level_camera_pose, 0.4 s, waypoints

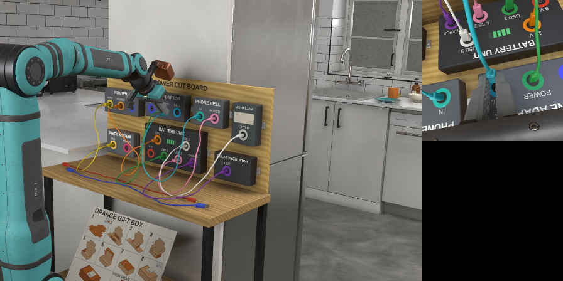R -159 292 1919, 44 71 56, -79 1 61, 10. Camera 545, 1 20 98, 100 -4 0
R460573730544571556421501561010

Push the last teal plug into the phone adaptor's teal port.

R465573735543571556421501561000
